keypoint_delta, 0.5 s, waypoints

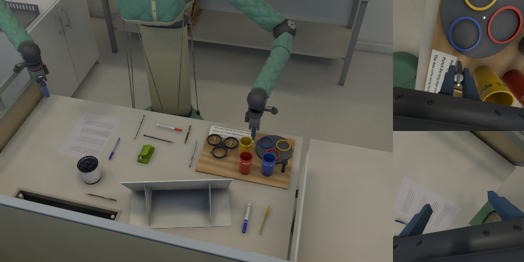R -770 1299 1541, 0 100 0, -48 0 88, 110. L 226 1435 1348, 0 100 0, -17 0 -98, 15. Base. Camera 1519, -2 72 69, 100 3 0

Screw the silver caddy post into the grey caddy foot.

R501500500 L597495451509500516488499487 B500500500
